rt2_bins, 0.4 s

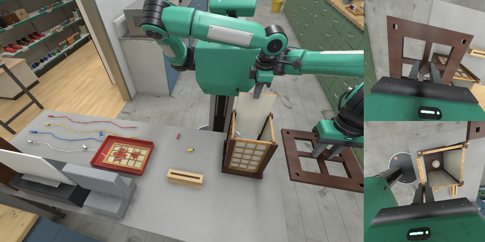R 368 123 373, 0 0 -100, 100 -1 0, 6. L 593 303 342, 1 0 -100, 0 -100 0, 27. Base. Camera 949 -17 819, -65 -20 -73, -21 97 -8

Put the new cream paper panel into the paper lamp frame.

0 129 128 71 128 128 128 255 128 128 128 128 128 128 255 128 128 128
